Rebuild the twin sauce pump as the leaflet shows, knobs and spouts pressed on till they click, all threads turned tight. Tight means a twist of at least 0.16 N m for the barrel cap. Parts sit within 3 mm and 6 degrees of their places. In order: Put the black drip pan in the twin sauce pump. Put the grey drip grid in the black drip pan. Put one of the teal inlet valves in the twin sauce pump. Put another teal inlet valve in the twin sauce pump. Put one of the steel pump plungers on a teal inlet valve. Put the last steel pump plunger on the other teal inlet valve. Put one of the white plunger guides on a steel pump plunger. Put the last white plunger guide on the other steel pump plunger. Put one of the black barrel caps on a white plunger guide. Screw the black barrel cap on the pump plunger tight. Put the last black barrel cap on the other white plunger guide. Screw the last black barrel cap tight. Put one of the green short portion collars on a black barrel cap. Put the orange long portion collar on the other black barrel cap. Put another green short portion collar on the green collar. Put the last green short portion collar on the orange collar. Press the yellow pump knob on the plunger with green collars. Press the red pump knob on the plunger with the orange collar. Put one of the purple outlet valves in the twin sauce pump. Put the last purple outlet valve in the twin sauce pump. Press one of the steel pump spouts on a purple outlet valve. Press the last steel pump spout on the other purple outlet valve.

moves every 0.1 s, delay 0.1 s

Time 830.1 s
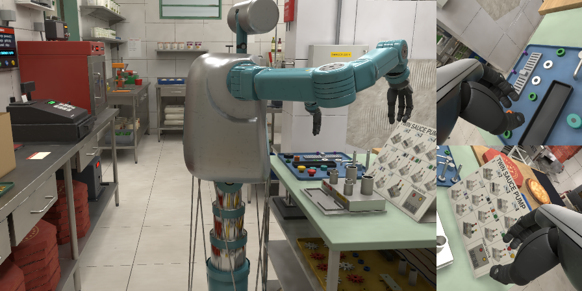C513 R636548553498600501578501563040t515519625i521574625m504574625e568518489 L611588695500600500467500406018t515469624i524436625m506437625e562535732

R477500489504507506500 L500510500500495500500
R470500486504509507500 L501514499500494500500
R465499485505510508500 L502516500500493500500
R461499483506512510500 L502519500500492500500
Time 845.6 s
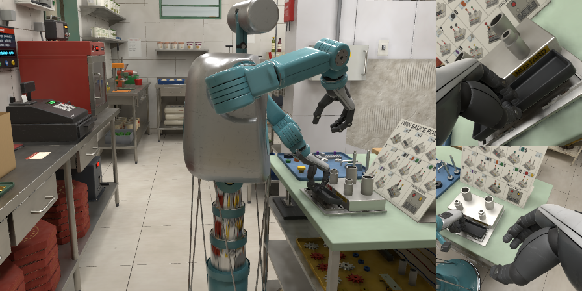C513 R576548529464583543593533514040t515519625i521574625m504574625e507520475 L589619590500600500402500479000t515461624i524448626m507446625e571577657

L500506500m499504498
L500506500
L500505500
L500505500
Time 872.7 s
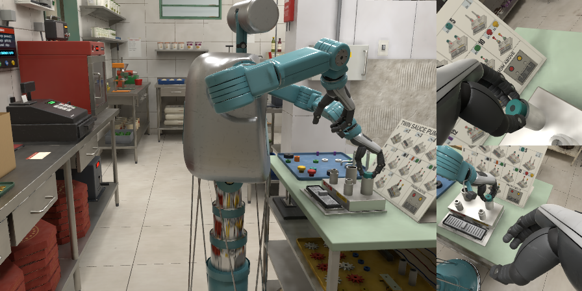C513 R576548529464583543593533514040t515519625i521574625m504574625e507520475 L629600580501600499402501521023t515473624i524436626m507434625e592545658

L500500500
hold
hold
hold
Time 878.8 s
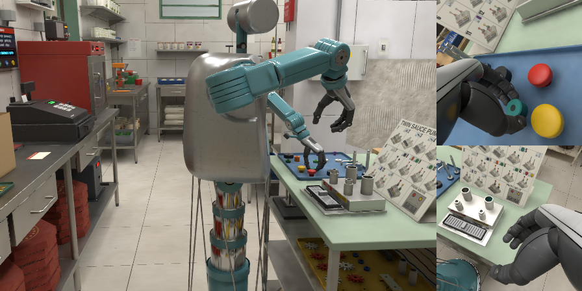C513 R576548529464583543593533514040t515519625i521574625m504574625e507520475 L606625680500600500416500554025t515474625i524434626m507433625e546538739

Lt501493498i499502499m500501499
Lt501489497i499504498m500503498
Lt501489497i499505498
Lt501489497i499507498m499506498
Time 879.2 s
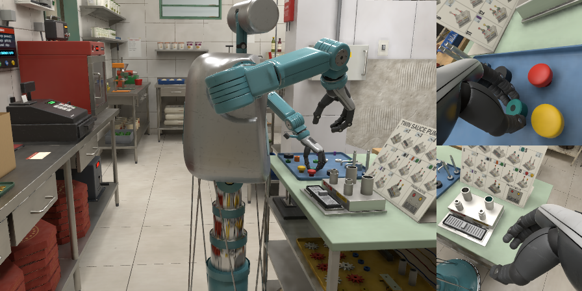C513 R576548529464583543593533514040t515519625i521574625m504574625e507520475 L606625680500600500416500554023t515473624i524435625m507433625e546538739

hold
Lt501490498
hold
L500499500
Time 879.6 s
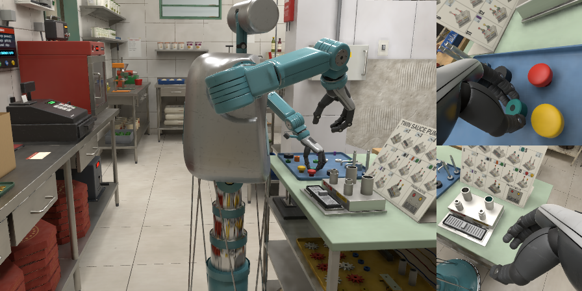C513 R576548529464583543593533514040t515519625i521574625m504574625e507520475 L606625680500600500416500554023t515473624i524435625m506434625e546538739

L500491500
L501481498
L503471487500499500500
L506465476
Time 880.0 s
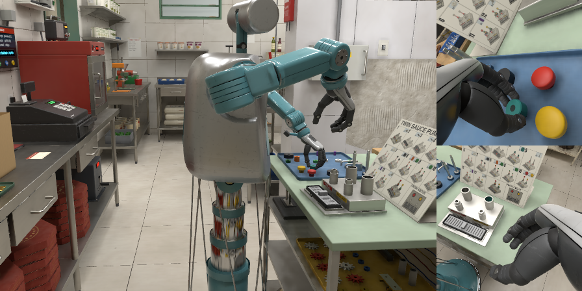C513 R576548529464583543593533514040t515519625i521574625m504574625e507520475 L607620679500600500415500553023t515473624i524435625m506434625e545535740

L509466466500498500500
L511472460500497500500e528501488
L512477456500496500500e535504482
L513479454500496500500e538505478
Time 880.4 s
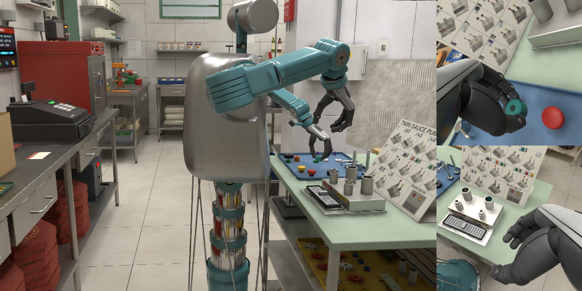C513 R576548529464583543593533514040t515519625i521574625m504574625e507520475 L611606664500600500414500550023t515473624i524435625m506434625e556535735

L513481453500497500500e539507473
L512484452500497500500e539506470
L513485452500496499500e539505465
L513486452500496499500e537504461
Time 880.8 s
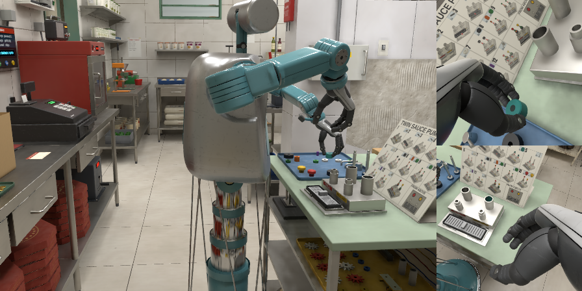C513 R576548529464583543593533514040t515519625i521574625m504574625e507520475 L616599644500600500411500546023t515473624i524435625m506434625e573538722

L513487452500497500500
L513488452500497500500
L512491453500496500500t500489497m501504499
L511494456500497499500
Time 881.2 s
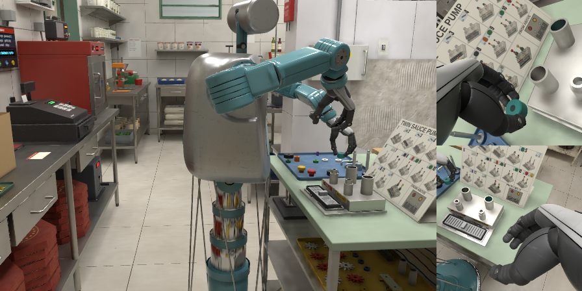C513 R576548529464583543593533514040t515519625i521574625m504574625e507520475 L622593621499600501408499540023t515473624i524435625m506434625e586539703

L509500465499498499500e514501466
L507505476499498499500
L504509488
L500511496500500500500
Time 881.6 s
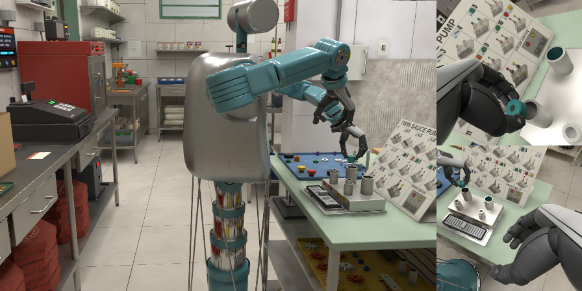C513 R576548529464583543593533514040t515519625i521574625m504574625e507520475 L625594610500600500407500537023t514473624i524435625m507434625e590541692

L500507500
L500503500
hold
hold
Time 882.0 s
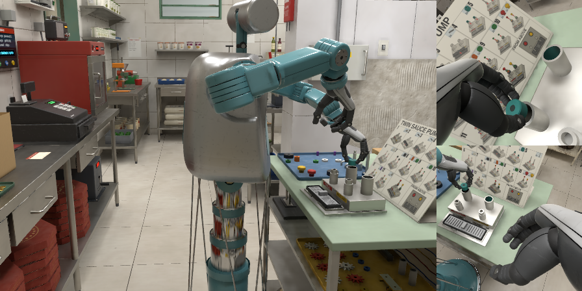C513 R576548529464583543593533514040t515519625i521574625m504574625e507520475 L625597610500600500407500538023t514473624i524435625m507434625e590542692

hold
L499501500501500499500
L498503500
L499504499
L500505500
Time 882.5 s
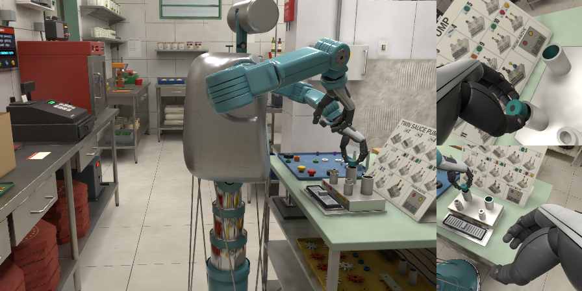C513 R576548529464583543593533514040t515519625i521574625m504574625e507520475 L625598610501600501407500538023t514473624i524435625m507434625e590542691

L500505500
L500505500t502489497m499505498
L500505500
L500505500
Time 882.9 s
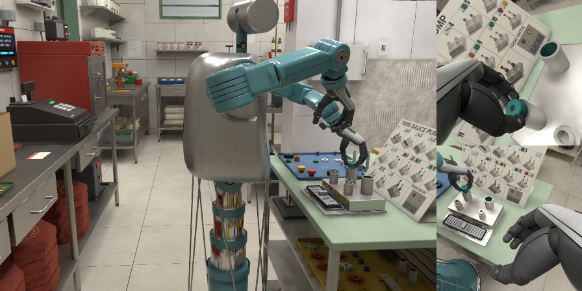C513 R576548529464583543593533514040t515519625i521574625m504574625e507520475 L625600610501600501407501538023t515473624i524435625m506434625e590544691

L500504500
hold
hold
Lt501492498i499504499m500503499
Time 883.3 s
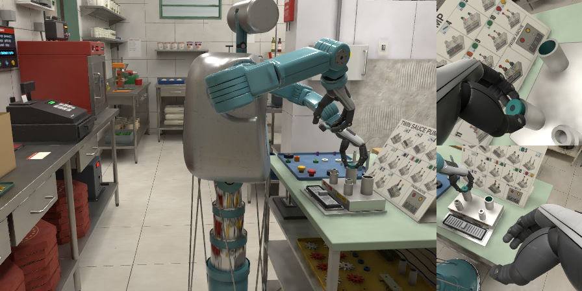C513 R576548529464583543593533514040t515519625i521574625m504574625e507520475 L625601610501600501407501538023t515473624i524435625m506434625e589544691

Lt500497500i500501500m500501500
Lt500501500i500499500m500499500
Lt500501500i500499500
Lt500501500i500498500m500498500
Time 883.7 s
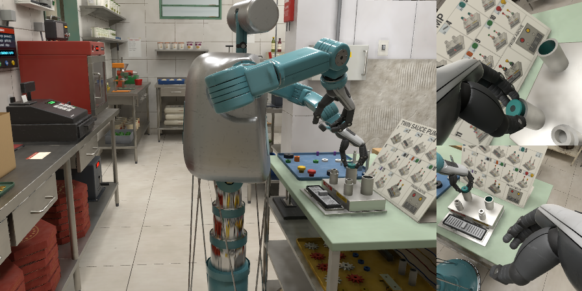C513 R576548529464583543593533514040t515519625i521574625m504574625e507520475 L625601610501600501407501538026t515475624i524435625m506433625e589544691

Lt500502500i500497500m500497500
Lt500505500i500492500m500493501
Li500492500m500492501
Li500495500m500492501
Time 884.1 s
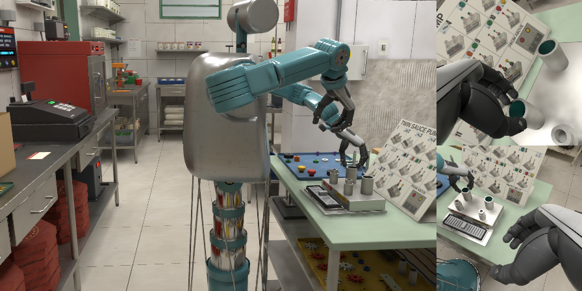C513 R576548529464583543593533514040t515519625i521574625m504574625e507520475 L625601610501600501407501538036t515479624i524428625m506428625e589544691

Li500499500m500498500
Lm500501500
hold
hold
L500492501t501495500i500505500m500505500
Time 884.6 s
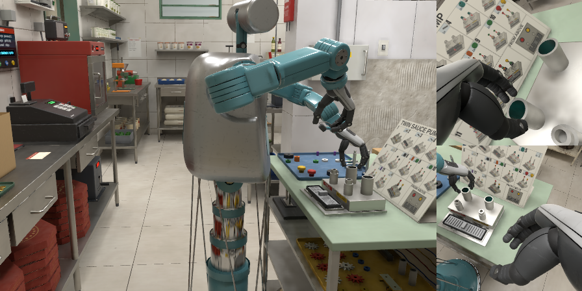C513 R576548529464583543593533514040t515519625i521574625m504574625e507520475 L625601610501600501407501538039t515480624i524426625m506426625e589544691

L502484503
L509480513500498500500t500495500i500505500m500505500
L516480525500495500500t500498500i500501500m500501500
L522482535500494500500t500494499i499503499m500503499e495485524
